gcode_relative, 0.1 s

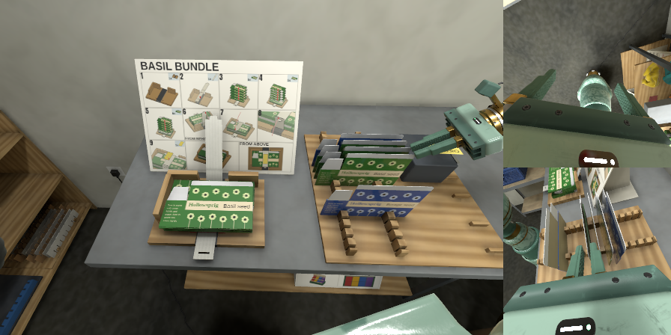R 396 -486 155, 23 76 -61, 96 -28 0, 13. L 309 586 102, -6 -5 -100, 67 -74 0, 110. Base. Head -15 50. Camera 134 -20 537, 62 -17 -77, -26 -97 0

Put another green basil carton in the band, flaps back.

T1 G91 G1 X0.0 Y0.2 Z-11.7
